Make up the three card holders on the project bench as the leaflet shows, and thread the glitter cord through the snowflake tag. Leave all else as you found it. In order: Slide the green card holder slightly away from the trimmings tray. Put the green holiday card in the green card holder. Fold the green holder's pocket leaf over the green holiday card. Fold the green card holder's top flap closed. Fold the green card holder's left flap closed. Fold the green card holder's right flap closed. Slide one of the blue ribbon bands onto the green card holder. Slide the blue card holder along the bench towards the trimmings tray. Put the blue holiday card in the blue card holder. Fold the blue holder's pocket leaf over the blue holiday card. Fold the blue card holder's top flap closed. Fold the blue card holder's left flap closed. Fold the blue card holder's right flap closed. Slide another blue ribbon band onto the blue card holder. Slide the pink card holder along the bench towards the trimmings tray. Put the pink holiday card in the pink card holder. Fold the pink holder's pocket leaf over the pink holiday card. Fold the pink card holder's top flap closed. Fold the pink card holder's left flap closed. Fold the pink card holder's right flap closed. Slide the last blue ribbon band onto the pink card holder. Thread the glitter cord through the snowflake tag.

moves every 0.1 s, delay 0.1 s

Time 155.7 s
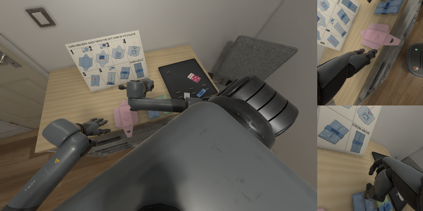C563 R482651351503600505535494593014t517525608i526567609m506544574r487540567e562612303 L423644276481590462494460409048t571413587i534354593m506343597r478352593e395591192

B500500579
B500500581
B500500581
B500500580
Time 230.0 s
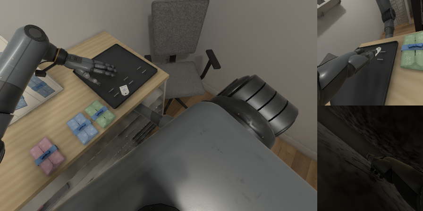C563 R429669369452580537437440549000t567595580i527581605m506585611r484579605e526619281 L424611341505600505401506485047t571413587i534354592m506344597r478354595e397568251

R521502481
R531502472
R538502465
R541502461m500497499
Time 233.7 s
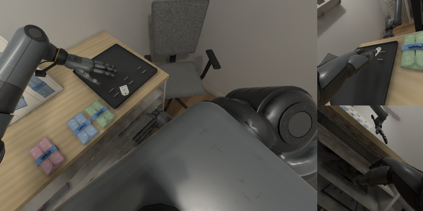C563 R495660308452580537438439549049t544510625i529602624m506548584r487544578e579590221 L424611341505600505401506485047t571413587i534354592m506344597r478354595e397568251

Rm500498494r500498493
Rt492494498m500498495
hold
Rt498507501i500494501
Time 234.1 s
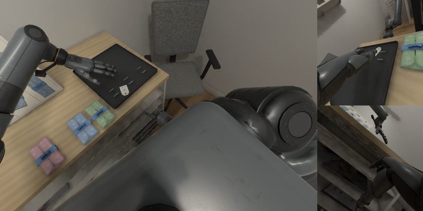C563 R495660308452580537438439549070t518488622i529604624m506545576r487540567e579590221 L424611341505600505401506485047t571413587i534354592m506344597r478354595e397568251

R501500500502500501500t499511502i499489501
R501501500503500504500t499513501i499490500e500502501
R501502501504500506500t500510501i500492499
R501502502505500506500i499493499
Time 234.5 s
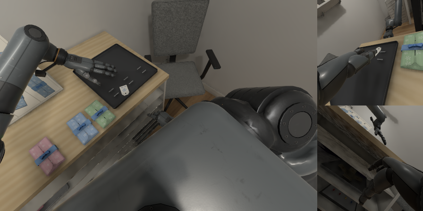C563 R496660308449576539440435547054t517498624i528592626m506544575r487540567e578590221 L424611341505600505401506485047t571413587i534354592m506344597r478354595e397568251

R501502503505500507500t500503499i499489500e501505507
R501502503506500507500t500503498i499489500e505506511
R501502502506500507500t500507499i499489500
R501503502506500507500t500510500i499489500e505508512
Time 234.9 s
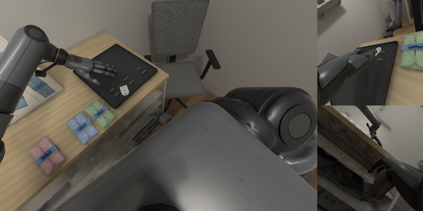C563 R496661309442567546447426541041t517504624i527581625m506544575r487540567e578593224 L424612341505600505401506485047t571413587i534354592m506344597r478354595e397568251

R501502503506500508500t500511500i499488500
R501502502506499508500t500510500i500494500e507509516
R501502502506499507500t500508500i500495500
R501503503506500507500t500509500
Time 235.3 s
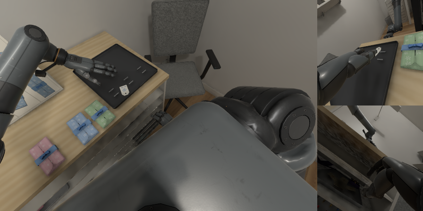C563 R496661311434555551457416534024t517516624i526569625m506544575r487540567e581596229 L424611341505600505401506485047t571413587i534354592m506344597r478354595e397568251

R501503503506500507500t500501500i500495499
R501502503506500507500t501513497i499485495m500500498r500500498
R501502503506500508500t500503500i500501500m500499500r500500501
R501503503505500508500t500508499i500496499r500500499
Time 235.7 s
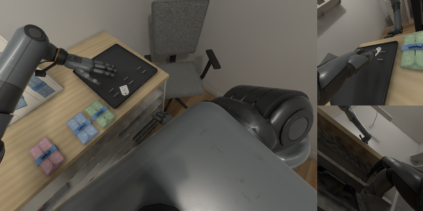C563 R497661312429542556466409526010t517525623i525560623m506544574r487540566e579601234 L424611341505600505401506485047t571413587i534354592m506344597r478354595e397568251

R500503503505500507500t501515496i499490496m500500498r500500498
R500502502506500507500t499499500i500504501m500500501r500500501
R500502502506500507500r500500501e497510517
R500503503505500507500m500500502
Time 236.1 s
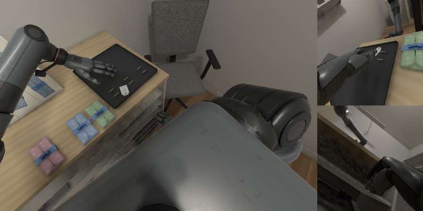C563 R497662313425529559477404517002t517533622i525559623m506544574r487540566e576606239 L424611341505600505401506485047t571413587i534354592m506344597r478354595e397568251

R498503505504500506500e498509518
R495503505503500504500e497508515
R493503506
R492503506
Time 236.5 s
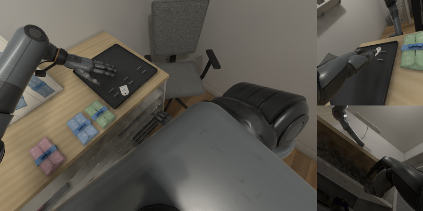C563 R495663315423519560485402512013t516526623i525567625m506544575r487540567e575610247 L424611341505600505401506485047t571413587i534354592m506344597r478354595e397568251

R492503506
R494503505
R496502504
R497501503
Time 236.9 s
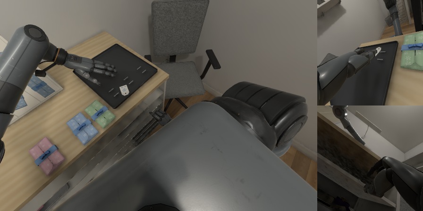C563 R492664318423519560485402512013t516526623i525567625m506544575r487540567e572612249 L424611341505600505401506485047t571413587i534354592m506344597r478354595e397568251

R499500501
hold
hold
hold
R499500501
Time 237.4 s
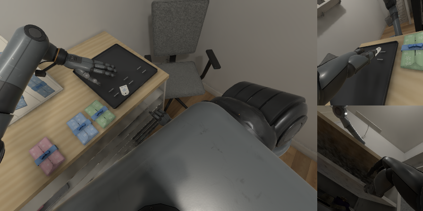C563 R492664318423520560485402512013t516526623i525567625m506544575r487540567e572612250 L424611341505600505401506485047t571413587i534354592m506344597r478354595e397568251

R497500503
R495500505
R493501507
R492501508
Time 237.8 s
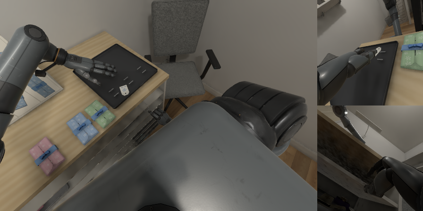C563 R490665320423520560484402512013t516526623i525567625m506544575r487540567e571613251 L424611341505600505401506485047t571413587i534354592m506344597r478354595e397568251

R491500508e498503510
R492500508e500503512
R493501508t501502500i500497500e499503511
R494501506t501504500i500495500
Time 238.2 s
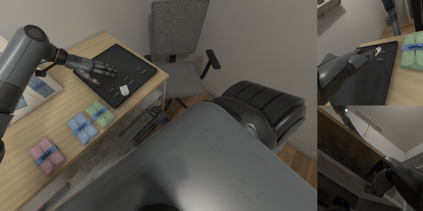C563 R486665323423519560485402512013t516526623i525567625m506544575r487540567e570614255 L424611341505600505401506485047t571413587i534354592m506344597r478354595e397568251

R496500504
R498500502t500504501i500497500
Ri500496500
R500499500t500503500i500495500
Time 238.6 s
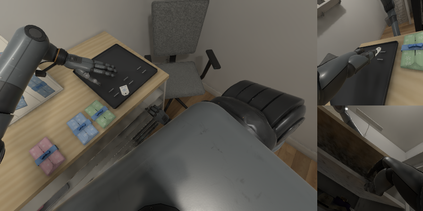C563 R485665325423520560484402512006t517530624i525562625m506544575r487540567e569615257 L424611341505600505401506485047t571413587i534354592m506344597r478354595e397568251

Rt500505500i500495500
R501499499t500506500i500495500
R501498499i500495500
R501498499t500505500i500494500
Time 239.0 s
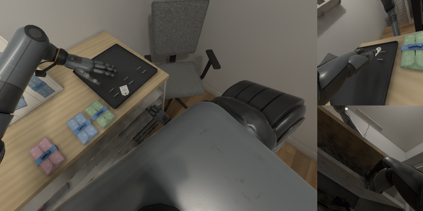C563 R485665325423520560484402512000t517535624i524556625m506544575r487540567e569615256 L424611341505600505401506485047t571413587i534354592m506344597r478354595e397568251

R501498499t500506500
R501498499t500506500
Rt500504499i500495498
Rt500508497i499489496m500500498r500500498
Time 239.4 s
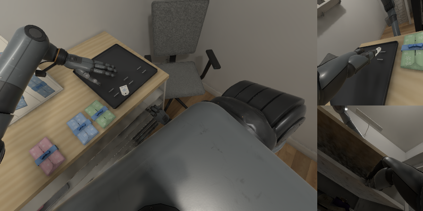C563 R485664324423520560484402512000t517540624i524552625m506544575r487540567e570614255 L424611341505600505401506485047t571413587i534354592m506344597r478354595e397568251

Rt501512495i499486494m500500497r500500497
hold
Rt502511496m500500497r500500497
Rm500500497r500500497
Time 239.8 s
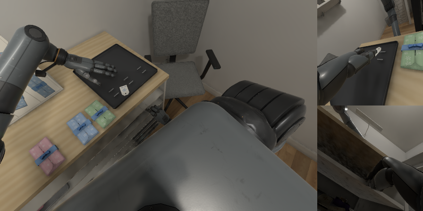C563 R485664324423520560484402512000t515541623i524548624m506544572r487540564e570614255 L424611341505600505401506485047t571413587i534354592m506344597r478354595e397568251

Rm500500497
Rm500500497r500500497
R501500499m500500497
R503499497m500500497r500501497
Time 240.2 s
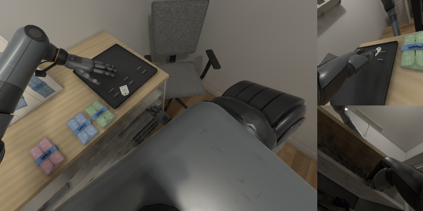C563 R485664324423520560484402512000t515541623i524548624m506544569r487540560e570614255 L424611341505600505401506485047t571413587i534354592m506344597r478354595e397568251

R507496494m500500497
R510492491m500500497r500501498
R512487488r500501498
R514481487m500501498
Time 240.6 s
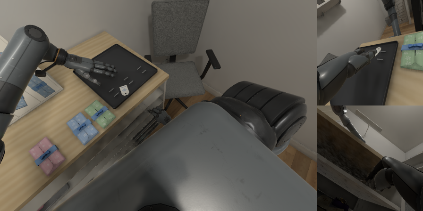C563 R489661321423520560484402512000t515541623i524548624m506544565r487541558e573613253 L424611341505600505401506485047t571413587i534354592m506344597r478354595e397568251

R515474486r500501499
R514467486
R511461489500500499500
R508456492498500498500
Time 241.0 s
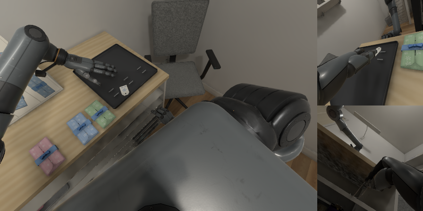C563 R495649316423520560484402512000t515541623i524548624m506545563r486542556e581605244 L424611341505600505401506485047t571413587i534354592m506344597r478354595e397568251

R502453498496500496500
R496450503495500493500
R492451506494500492500
R492455508494500493500
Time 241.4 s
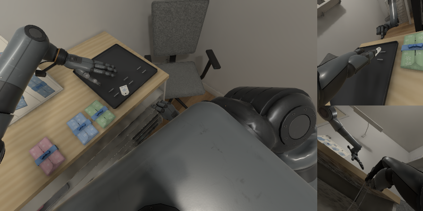C563 R495628315425531558475405519000t515541623i524548624m506545563r486543556e590592234 L424611341505600505401506485047t571413587i534354592m506344597r478354595e397568251

R494466506496500494500
R496478504497500496500
R498489502
hold
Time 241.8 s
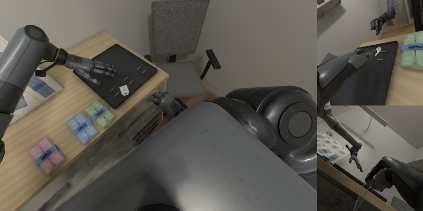C563 R493616318428541556467409525000t515541623i524548624m506545563r486543556e593585229 L424611341505600505401506485047t571413587i534354592m506344597r478354595e397568251

hold
hold
hold
hold
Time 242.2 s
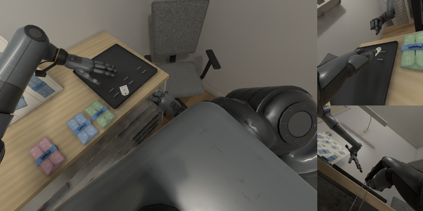C563 R493615318428541556468409525000t515541623i524548624m506545563r486543556e593585229 L424611341505600505401506485047t571413587i534354592m506344597r478354595e397568251

hold
hold
hold
hold
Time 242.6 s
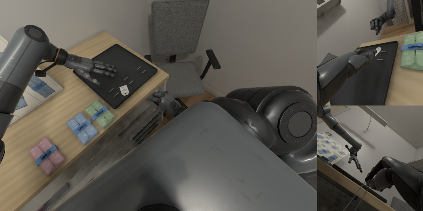C563 R493615318428541556468409525000t515541623i524548624m506545563r486543556e593585229 L424611341505600505401506485047t571413587i534354592m506344597r478354595e397568251

hold
hold
hold
hold
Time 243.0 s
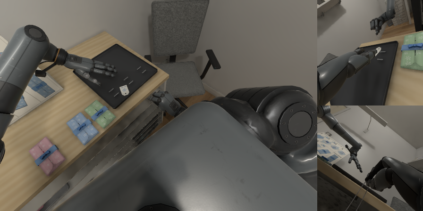C563 R493615318428541556468409525000t515541623i524548624m506545563r486543556e593585229 L424611341505600505401506485047t571413587i534354592m506344597r478354595e397568251

hold
hold
hold
hold
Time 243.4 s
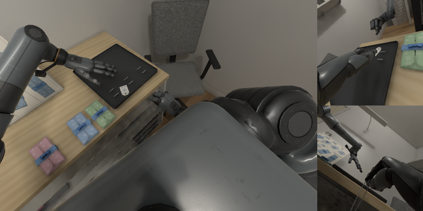C563 R493615318428541556468409525000t515541623i524548624m506545563r486543556e593585229 L424611341505600505401506485047t571413587i534354592m506344597r478354595e397568251

hold
hold
hold
hold
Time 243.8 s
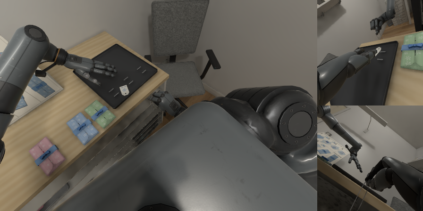C563 R493615318428541556468409525000t515541623i524548624m506545563r486543556e593585229 L424611341505600505401506485047t571413587i534354592m506344597r478354595e397568251

hold
hold
hold
hold
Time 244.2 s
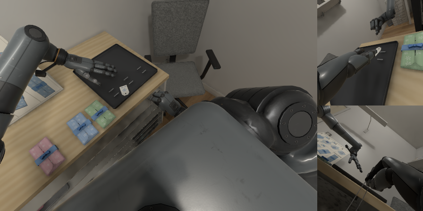C563 R493615318428541556468409525000t515541623i524548624m506545563r486543556e593585229 L424611341505600505401506485047t571413587i534354592m506344597r478354595e397568251

hold
hold
hold
hold
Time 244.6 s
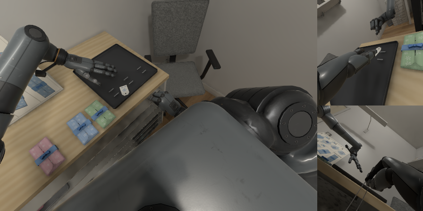C563 R493615318428541556468409525000t515541623i524548624m506545563r486543556e593585229 L424611341505600505401506485047t571413587i534354592m506344597r478354595e397568251

hold
hold
hold
hold
